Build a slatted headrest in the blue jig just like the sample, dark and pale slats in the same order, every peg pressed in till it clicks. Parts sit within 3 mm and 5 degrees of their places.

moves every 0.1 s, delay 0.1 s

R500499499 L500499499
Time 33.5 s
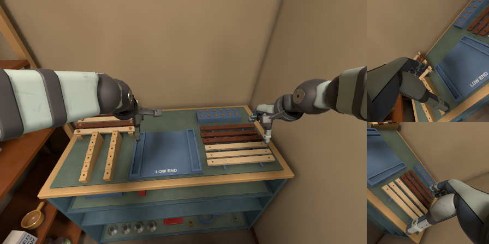C540 R558587344500600499488501599081t513490603i518589604m503590605r489590602e543507261 L464588349500600500513500401081t513510603i518411604m503411605r489410602e444511261 E493540

E506508
E519523
E529536
L499500498 E528535
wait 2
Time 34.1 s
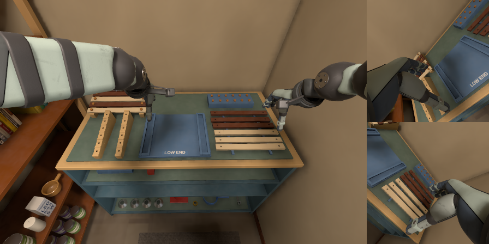C546 R569585340500600499497501600081t513490603i518589604m503590605r489590602e546504258 L475586353500600500504500400081t513510603i518411604m503411605r489410602e447509267 E498547

hold
hold
hold
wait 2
B504499499
B513498498
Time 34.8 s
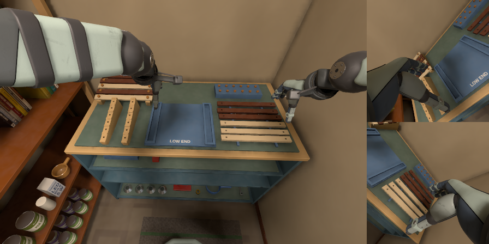C549 R572584338500600499500501600081t513490603i518589604m503590605r489590602e547504257 L479585354500600500501500400081t513510603i518411604m503411605r489410602e448509269 E500549

B525497496
R500502503 B536495494
B544493493
B547493493
B546493493
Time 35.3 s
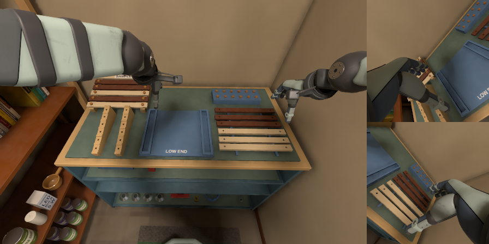C549 R572584338500600499500501600081t513490603i518589604m503590605r489590602e547504255 L479585355500600500501500400081t513510603i518411604m503411605r489410602e448509267 E500549

B541494493
B531495494
B519497496
hold
hold
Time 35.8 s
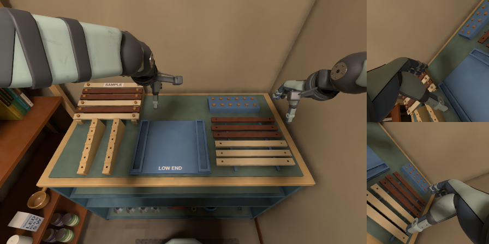C549 R572585337500600499500501600081t513490603i518589604m503590605r489590602e546503254 L479585353500600500501500400081t513510603i518411604m503411605r489410602e448508267 E500549

hold
hold
hold
hold
hold
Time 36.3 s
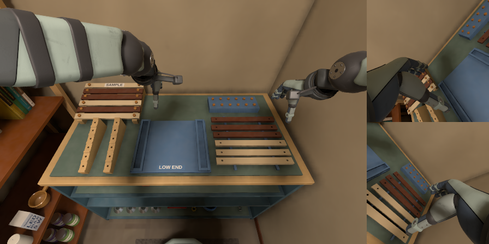C549 R572584338500600499500501600081t513490603i518589604m503590605r489590602e547504257 L479585354500600500501500400081t513510603i518411604m503411605r489410602e448509270 E500549

hold
hold
hold
hold
hold
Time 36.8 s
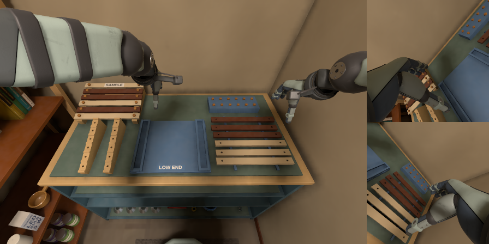C549 R572584338500600499500501600081t513490603i518589604m503590605r489590602e547504257 L479585354500600500501500400081t513510603i518411604m503411605r489410602e448509270 E500549

Ri501500500r500489501
Rm501500500r500467495
Ri502500500m502500500r501449473
Rr502458459
Rr502480461
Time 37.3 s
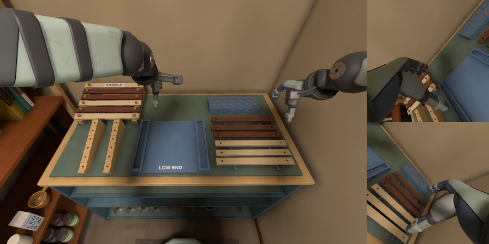C549 R572584338500600499500501600081t513490603i519589604m505590605r490544587e547504257 L479585354500600500501500400081t513510603i518411604m503411605r489410602e448509269 E500549

hold
hold
R501508503t500501500i500497501m500499500r500500497 L496503499501503501500t500499500i500501500m500501500r500501500
R502518508t500504501i500493501m500496500 L492507498502507501500t500496501i500504501m500504500r500504500
R504531515t500507501i500490501m500493500 L486512499503511502500t500493501i500507501m500508500r500508500
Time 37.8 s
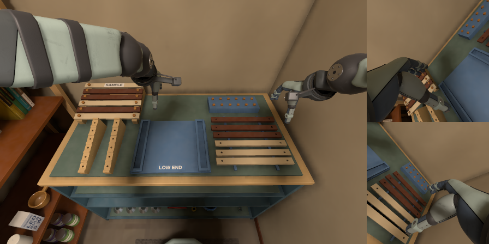C549 R572587339500600499500501600081t513490603i520587605m505589605r492534556e547504258 L478586354499600501498501400081t513509604i518412605m503411605r489411602e448509270 E500549

R505540521t500509501i500490500m500490500 L481516500503514503500t500491501i500509501m500510500r500510500
R506545523501500500500t500510501i500490500m500489500 L479519499504516504500t500490500i500510500m500510500r500510500
R507547523t500511500i500490500m500489500 L478519499504517504500t500489500i500510500m500510500r500510500
R507546522501499500500t500511500i500489500m500489500 L478518498505517504500t500489500i500510500m500511500r500511500
R506544521t500510500i500490500m500489500 L478518498505517504500t500498500i500501500m500501500r500506500
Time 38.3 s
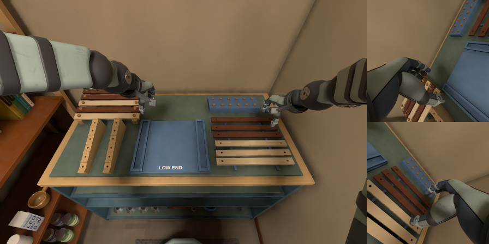C549 R575609350500600499500501600055t513505605i520570606m505574605r492534555e554513276 L468595355494599508471506405056t513495605i518427605m503426605r490426602e438510271 E500549

R505535517501500500500t500510500i500496500m500493500 L478519498505517504500t500489500i500505500m500503500r500505500
R503523511t500503500i500497500m500495500 L479519499504517504500t500499500i500501500r500501500
R502511505t500503500m500496500 L478518499504517504500t500497500i500504500m500505500r500503500
Ri500498500m500499500 L478518498505517504500t500498500m500501500
Rt500510498i500494499m500495499r500500499 L478518498505517504500t501483497i500510499m500504499
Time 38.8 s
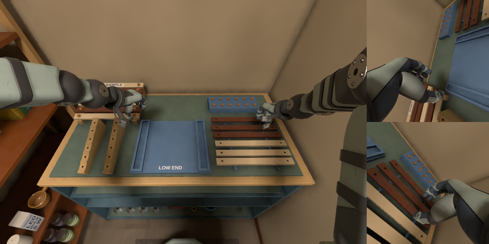C549 R578623357500600500499500600036t513514605i520562606m505563605r492534555e559524289 L456605355490598519442510419044t513489605i518432606m503432605r490432602e425515274 E500549

R499499498t500502500i500500499m500499500r500499500 L478519499505517505500t500500499i500501500m500502500
Ri500501500 L478519500504517505500t500503500i500499500m500502500
Rr500500501 L478519499504517504500i500497500
Rt500499500 L478518499505517504500
L477519499505517504500
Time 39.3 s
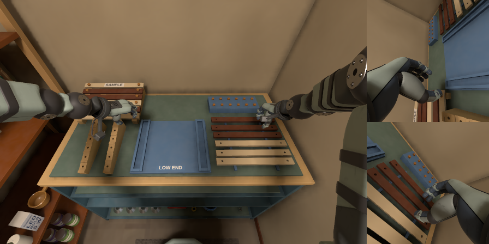C549 R578623357500600500500500600032t513517605i520562605m505562605r492533556e559524289 L445615355490595529420510441039t513486604i518434605m504434605r490434602e414523277 E500549

L478519499505517504500
L478518499504517504500
L478518499504517505500
L478519500505517505500
L478519500505517504500
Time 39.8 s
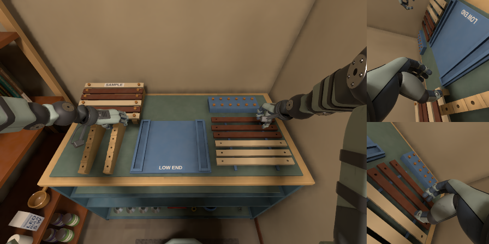C549 R578622357500600500499500600032t513517605i520562605m505562605r492534556e559524289 L433625356493592539405506470040t513486604i518434605m504434605r490434602e406532281 E500549

L478519499504517504500
L479518499504516504500
L482519499504514504500
L489519499503508502500
L496518499501503501500
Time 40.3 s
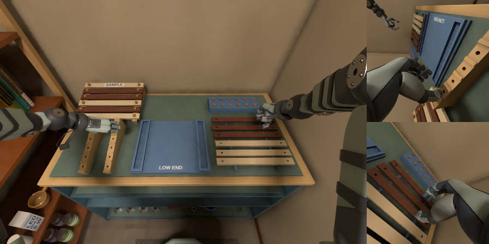C549 R578622357500600500499500600032t513517605i520562605m505562605r492534556e559524289 L423635356500588547400500498040t513486604i518434605m504434605r490434602e402543286 E500549

L500511499
hold
hold
hold
hold
hold
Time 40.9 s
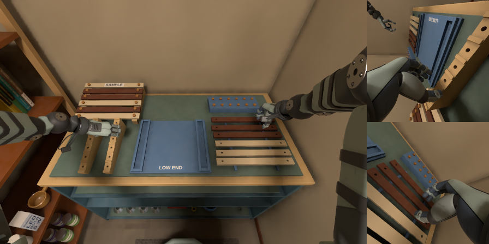C549 R578622357500600500499500600032t513517605i520562605m505562605r492534556e559524289 L422640356500588547400500499040t513486604i518434605m504434605r490434602e401547287 E500549

R501499499
R501499498 L501498498
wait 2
R501499499
hold
L500503500
L499508502500500501500
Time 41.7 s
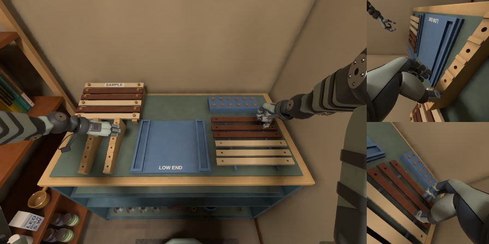C549 R578622357500600500499500600032t513517605i520562605m505562605r492534556e559523289 L422639356500588547400500499040t513486604i518434605m504434605r490434602e401547287 E500549

L499515503
L499521503500500501500
L499523502
L500519501
L501512499
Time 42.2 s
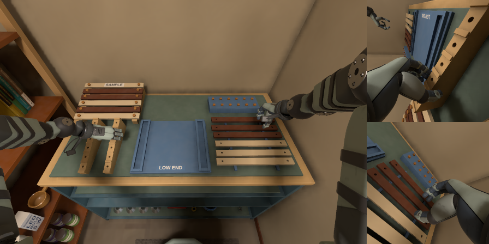C549 R578622357500600500500500600032t513517605i520562605m505562605r492534556e559523289 L422649358499589547400499499040t513486604i518434605m504434605r490434602e402554291 E500549

L501505498
hold
hold
hold
Lt500496500i500503500m500503500r500504500
L501500499t500495500i500505500m500505500r500505500
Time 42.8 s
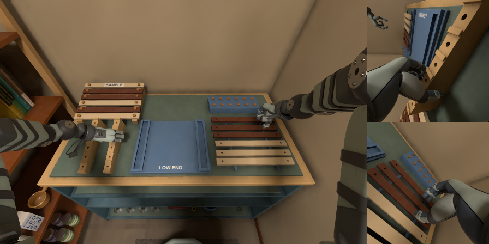C549 R578622357500600500499500600032t513517605i520562605m505562605r492534556e559523289 L422652358499588547400499499040t513486604i518434605m504434605r490434602e402557292 E500549

Lt500495500r500505500
Lt500496500i500505500m500505500r500505500
Lt500496500i500505500m500505500r500505500
Li500505500m500505500r500505500
Lt500496500i500505500m500505500r500505500
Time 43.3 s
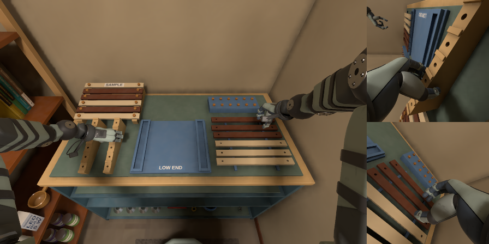C549 R578622357500600500499500600032t513517605i520562605m505562605r492534556e559523289 L422652358499588547400499500025t513480604i518442605m504442605r490442602e402557292 E500549

Lt499500500i500501500m499500500r500505500
Lt500491498i500504499m500501499r500502500
L501498499t501481494i500509497m500504498r500503499
L502489499t503474491i499513496m501507498r500504499
L506479499t502476491r500505498
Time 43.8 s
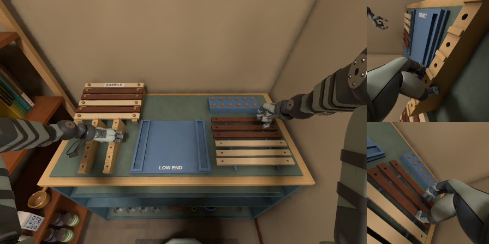C549 R578622357500600500499500600032t513517605i520562605m505562605r492534556e559523289 L422652357499589546400499499021t513478604i518444605m503444605r489444603e402557292 E500549

L521475500501501499500t501476491i499515495m500507498
L539476500500501498500i500515495e511482501
L551483501500501497500r501503499e516487506
L555489502500501497500
L555495502500501497500
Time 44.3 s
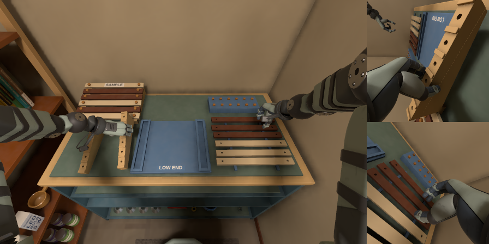C549 R578622357500600500500500600032t513517605i520562605m505562605r492534556e559523289 L438642358502588547400502501020t515477604i517444605m503445605r489446602e406548292 E500549

L556496501500501496500
L556496501500500496500
L555497501500500497500
L556498501500501497500
L556498501500501496500t499476491
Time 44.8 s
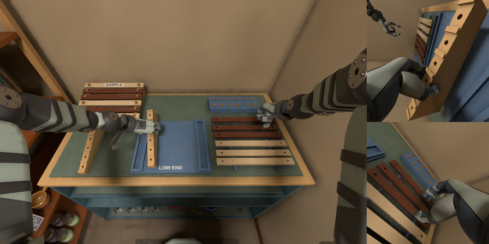C549 R578622357500600500500500600032t513517605i520562605m505562605r492534556e559523289 L468641360508588546400508501020t515477604i517444605m503445605r490446602e419546298 E500549

L555498502500501496500
L554498502500501497500e527510511
L554498502500501497500e528511510
L554497501500501497500e530511509
L554498501500501497500e531513508
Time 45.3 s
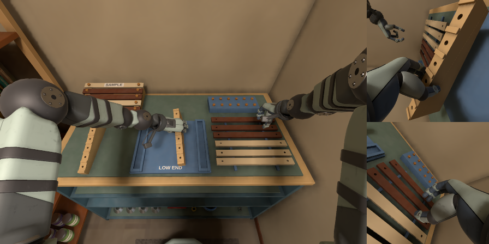C549 R578622357500600500500500600032t513517605i520562605m505562605r492534556e559523288 L497641361514588545401514503020t514477604i517444605m503444605r490446602e433550304 E500549

L551498501500500497500
L539502501500500497500
L523505500t498477491
L509504499
hold
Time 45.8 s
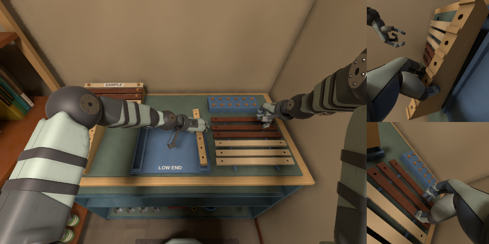C549 R578622357500600500500500600032t513517605i520562605m505562605r492534556e558523288 L518642362518588545402518503020t514477604i517444605m503444605r490445602e446556307 E500549

hold
hold
L499498499
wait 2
L498498499
hold
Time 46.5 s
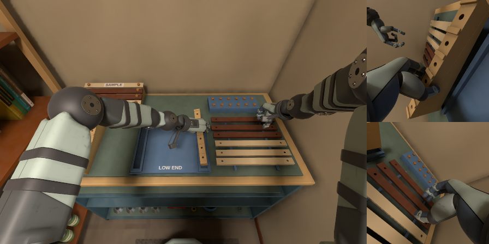C549 R578622357500600500499500600032t513517605i520562605m505562605r492534556e559523288 L518642362518587545402518503020t513477604i517444605m503444605r490445602e447556307 E500549

hold
hold
L500504497501501498500
L502508496501501497500
L501509497501501498500
